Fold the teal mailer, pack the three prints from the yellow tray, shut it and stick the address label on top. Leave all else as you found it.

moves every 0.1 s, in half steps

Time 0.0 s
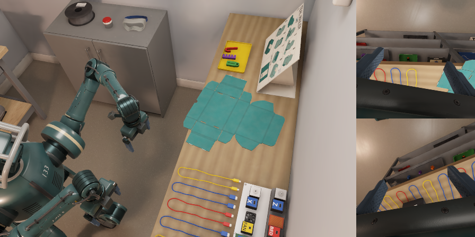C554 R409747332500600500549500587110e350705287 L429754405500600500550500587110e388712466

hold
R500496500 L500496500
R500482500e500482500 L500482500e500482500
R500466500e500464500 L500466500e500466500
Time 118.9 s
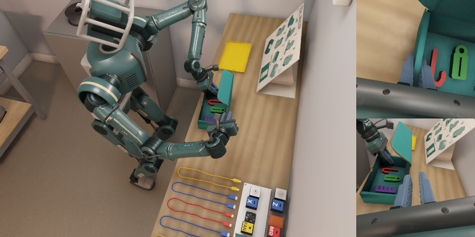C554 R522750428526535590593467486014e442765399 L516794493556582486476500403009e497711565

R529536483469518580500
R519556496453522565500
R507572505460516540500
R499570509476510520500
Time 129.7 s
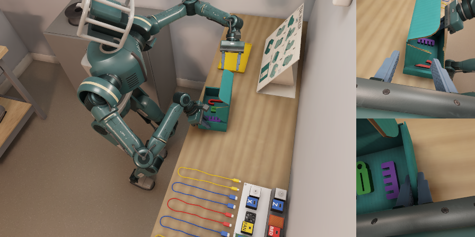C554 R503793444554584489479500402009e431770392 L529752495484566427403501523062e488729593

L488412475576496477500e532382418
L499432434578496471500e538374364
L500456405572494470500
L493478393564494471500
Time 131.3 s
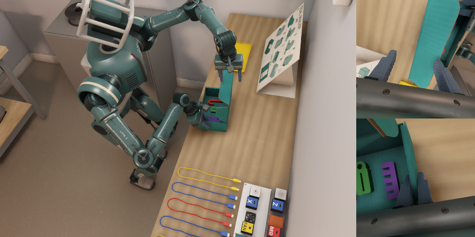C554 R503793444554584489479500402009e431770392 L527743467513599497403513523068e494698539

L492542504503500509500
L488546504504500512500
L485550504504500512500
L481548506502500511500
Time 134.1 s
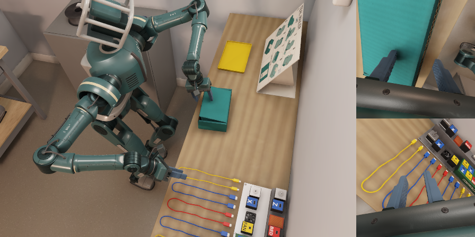C554 R473767367580559501543443429030e355724370 L498782474522597495405523523066e498707549

R462498403489486495500 L500520500503500514500
R461500402488484496500 L500520500502500508500
R460500399486482495500 L500520500e502504494
R458498396487482494500e499522497 L500512500502500501500
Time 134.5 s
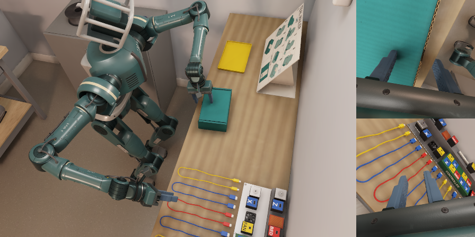C554 R464767344582557505548436440030e351723372 L497786474518598496404518523066e498709548

R457498393487484494500e510526492 L500500500
R457500393486482495500 L500478500
R455502396485482494500 L507456505499500502460
R447508405481478492500 L531452529498500506460
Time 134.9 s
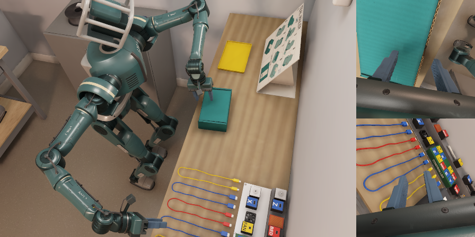C554 R455767321584553512552428454030e356728369 L499780475516599496404517523057e498707549

R438516418477472491500 L558460553499500509460
R437524454475470490500 L576470569499500512460
R442530489477472491500 L583480577498500513460
R462522503485482494500 L587484582497500515465
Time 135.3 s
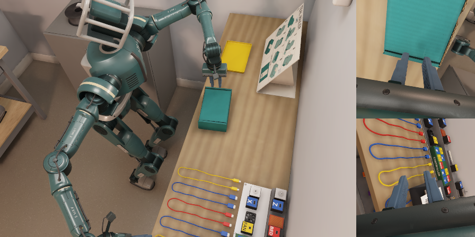C554 R442772313584549521553418478030e362730367 L516774491507600494403508522021e496709566

L585486581498502513500e490514554
L573488570499502512500e492506533
R501500498500500500500 L556490553499500509500
L533494530
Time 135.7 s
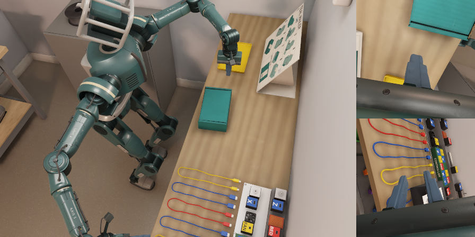C554 R441772313584549522553418480030e362730367 L530771505498600493403500523000e495712574

R500500500
hold
hold
hold
hold
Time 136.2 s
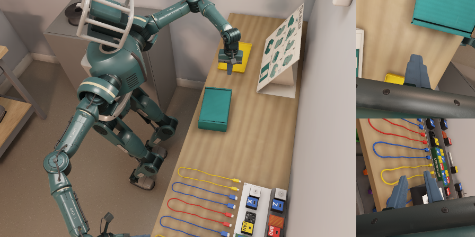C554 R441772313584549522553418480030e362730367 L531771505499600493403500523000e495712575

R497502501 L501500498
hold
R500502500
hold
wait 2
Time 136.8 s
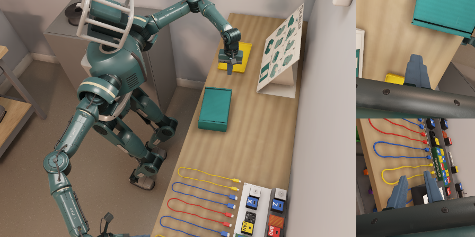C554 R441773313584549522553418480030e362730367 L531771505499600493403500523000e495712575

B500496499
B501489499
B502482500
R499502497 B503476500
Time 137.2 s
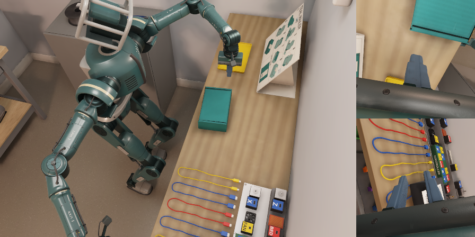C554 R440773309584549522553418480030e361730363 L530771500499600493403500523000e494712570

B504472500
B504469500
B504469500
B504470500
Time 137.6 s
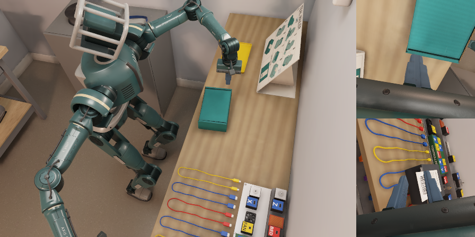C554 R437773296584549522553418480030e358730350 L527771487499600493403500523000e491712557

B503474500
B502480500
B502487500
B501494500
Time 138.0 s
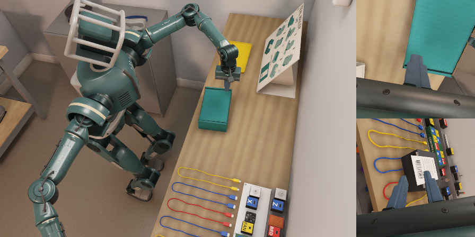C554 R435773287584549522553418480030e356730341 L525771478499600493403500523000e489712548

hold
hold
hold
hold
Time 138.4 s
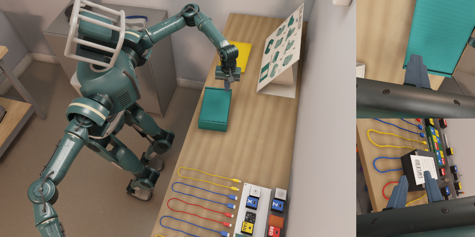C554 R435773286584549522553418480030e356730340 L525771478499600493403500523000e489712548

R513516502
R531530504
R547538503499498502500
R553538498
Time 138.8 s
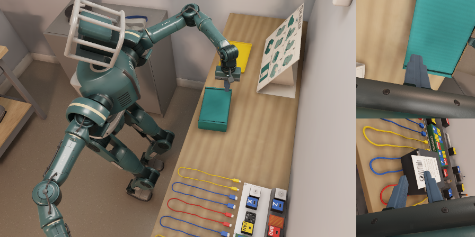C554 R441778287584549522553418480030e360732339 L525771478499600493403500523000e489712548

R553528490
R547512484500500500486
R527496489
R507486497500500500475
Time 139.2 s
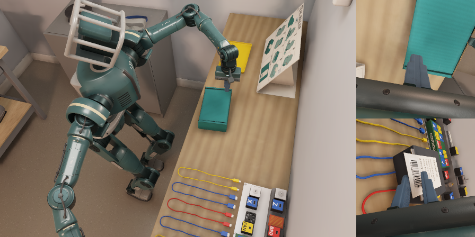C554 R451782285584550523554418481016e371736337 L525772478499600493403500523000e489712548

R498482499
R501488498
R497498501
hold
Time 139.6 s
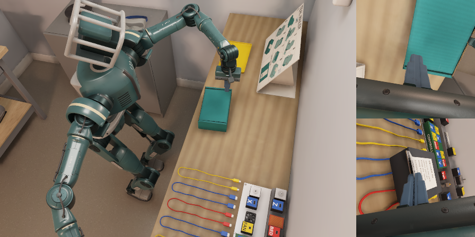C554 R451779285584549523554418481000e370735337 L525772478499600493403500523000e489712548

hold
R497484501
R494468501
R488448504
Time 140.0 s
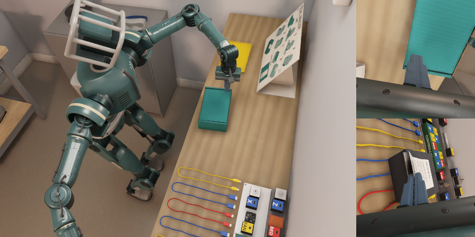C554 R450775285584549523554418481000e369734337 L525772478499600493403500523000e489712548

R485434511
R486428531
R493432559500498500500
R516458589
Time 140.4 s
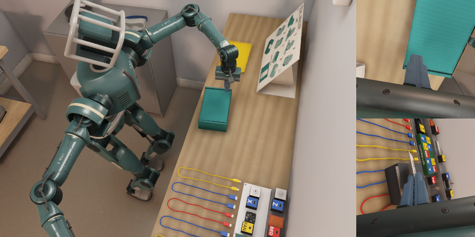C554 R448761292584550523554418481000e357730340 L525771478499600493403500523000e489712548

R538486614500496500500
R549500626e457496516
R552500628503496499500e472500512
R552500628501494498500e485500507
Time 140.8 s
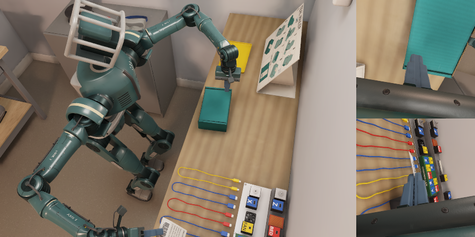C554 R457759318583550524555418482000e347729344 L525772478499600493403500523000e489712548

R551500627
R551500627500496500500
R549500626502494501500
R549500626
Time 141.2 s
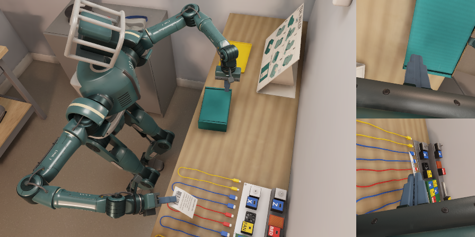C554 R468759346582550527555418484000e348728343 L525771478499600493403500523000e489712548

R549500626501496498500
R549500626501496498500
R550502625502496501500
R550500625
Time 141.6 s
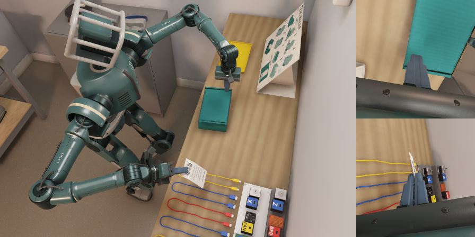C554 R479759374581550530555418485000e361731339 L525771478499600493403500523000e489712548

R548500623500498500500e606520481
R550500622500496500500e621520491
R550498622
R548502623500498500500
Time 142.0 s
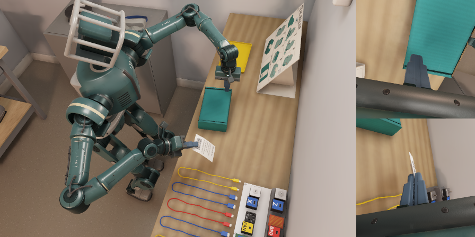C554 R489759402580550532556418487000e387736337 L525771478499600493403500523000e489712548

R550500625501498498500
R545502621501498498500e636528546
R539502619500498500500e627520556
R531504616500498500500e616520568
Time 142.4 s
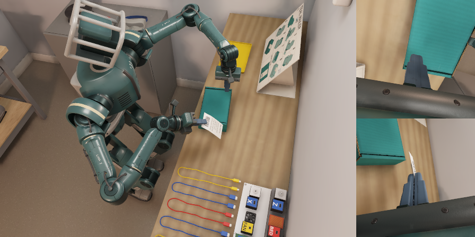C554 R499759430580550533556418487000e417743347 L525771478499600493403500523000e489712548

R522506612e601520572
R519508610
R518508607
R516506593
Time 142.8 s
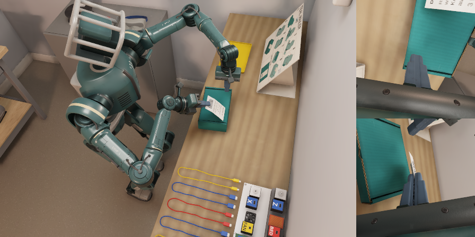C554 R504761454580550533556418488000e438747365 L525772478499600493403500523000e489712548

R512504571
R505502538
hold
hold
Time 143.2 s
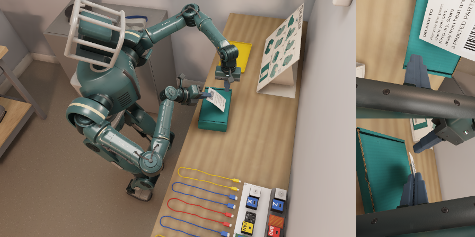C554 R505761464580550533556418488000e444748373 L525771478499600493403500523000e489712548

hold
hold
R502500501
hold
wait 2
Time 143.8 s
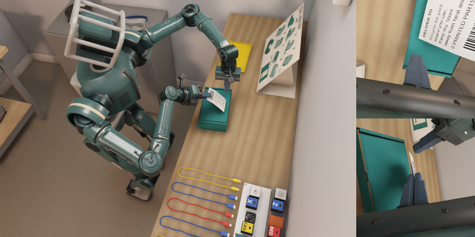C554 R505761464580550533556418488000e444748373 L525771478499600493403500523000e489712548

R500514500502500501500
R499530502502498504500
R494540501502498508500
R490548500502500511500 L499502494
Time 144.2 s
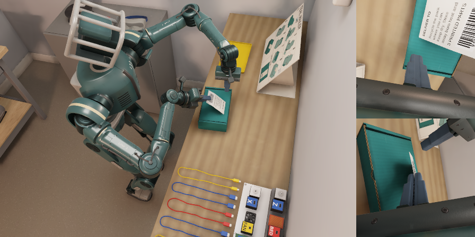C554 R505767464578552535559420487000e443751373 L525771478499600493403500523000e489712548

R489552502502500511500 L491518467500498500500
R491552503502500511500e494516501 L482536439
R494544501502500508500 L478544429500498500500
R497534501 L482544439500496500500
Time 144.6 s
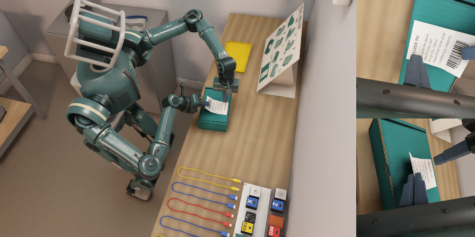C554 R503779465574557535565425486000e442755373 L521779465499600493402500521000e492714539

R497518501501500503500 L489540463
L495534487
R500500500 L498520499
hold
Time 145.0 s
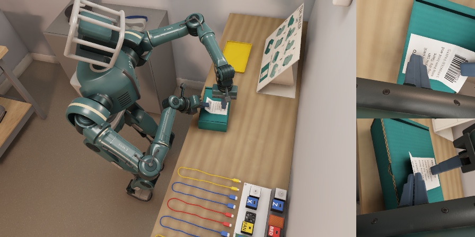C554 R502780465573558535565426486000e441756373 L520784462499600493402501520000e493716535

hold
R506494499500500500514
R506490495
R492490477
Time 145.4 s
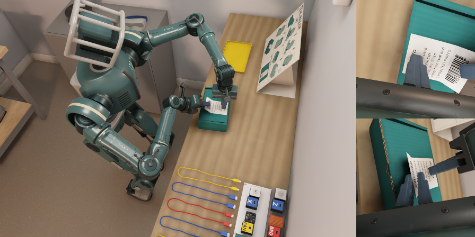C554 R503779465573558536566426486009e441756373 L520784462499600493402501520000e493716535

R471496453
R466492430503502499500
R471488419508508503540 L501506503
R480482423519522511540 L501494503
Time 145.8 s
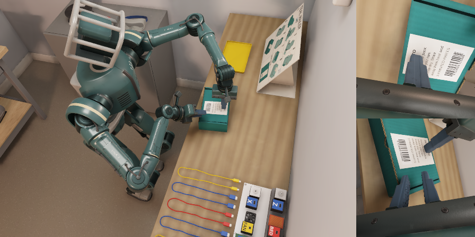C554 R496776448574558534566428479028e431755361 L520784462499600493402500521000e493716535

R489476434530534516537 L493478503
R493474444534540518500e471496475 L464478509
R494474452535542519500 L438494513
R496474453535542519500 L454516510
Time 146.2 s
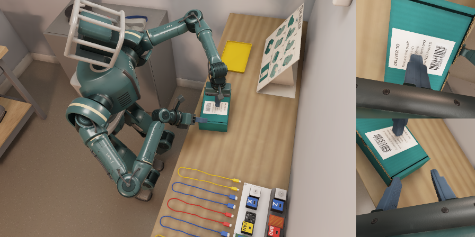C554 R494771436575561527563448443054e424754354 L512782464499600493402501521000e492714539

R497474454535540519500 L485530504
R498478460530534516500 L500524500
R498484472521526512500 L501506498
R499492484512516508500 L500490500
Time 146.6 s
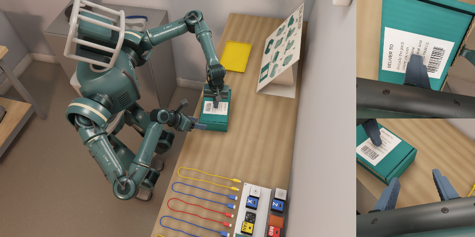C554 R494766429574564522552468420060e421754353 L511784464499600493402500521000e492716540

R502498494 L494474501e496484502
L467470506e491474513
L438482513
L454502510
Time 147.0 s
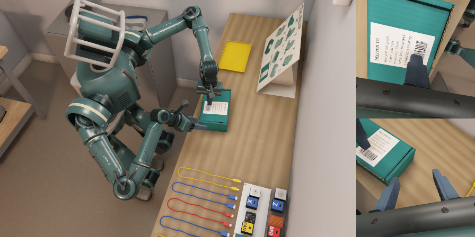C554 R494766428573564522551469420060e421754352 L502780466499600493402501521000e491712543

L485520504
L498530499
L500528500
L500516500
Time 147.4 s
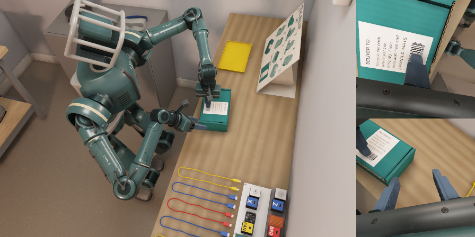C554 R494766428573564522551469420060e421754353 L502785466499600493402501521000e491714543

hold
hold
L500486500502500501520
L500462507500500500540
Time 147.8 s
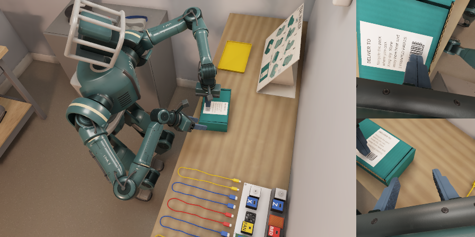C554 R494766428573564522551469420060e421754353 L502783466499600493402500521004e491713543

L502442533497500501540
L504436564496500502540
L507444592496500502540
L508454612496500502534e444502605
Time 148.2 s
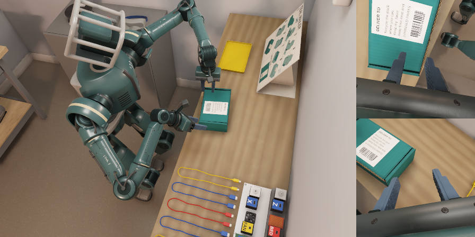C554 R494766428573564522551469420060e421754352 L503770482498600490402500520040e485711557

L507458619494500501500
L507460617494502501500
L507466599496502502500
L505474577
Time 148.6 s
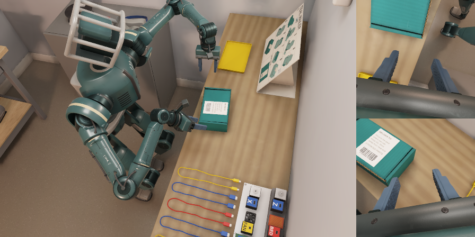C554 R494766429573564522551469420060e421754352 L504762505497599486402500521060e470715577

L503486541
hold
L502500501500500500500
hold
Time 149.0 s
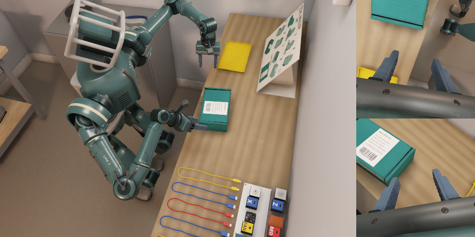C554 R494766428573564522551469420060e421754352 L505760509497599486402500521060e467717581

L500500500
hold
hold
hold
L501500503
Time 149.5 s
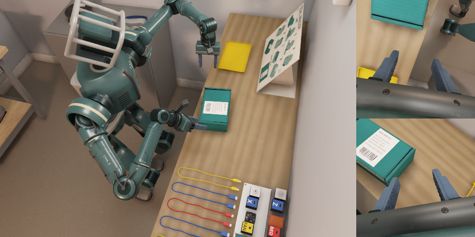C554 R494766428573564522551469420060e421754353 L505760509497599486402500521060e467717581

hold
hold
hold
hold
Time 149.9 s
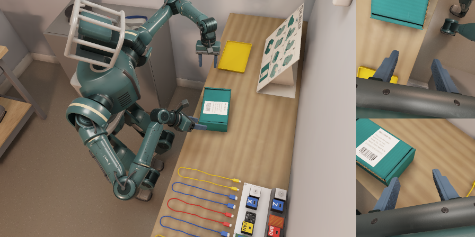C554 R494766428573564522551469420060e421754353 L505760509497599486402500521060e467717581

hold
hold
hold
hold
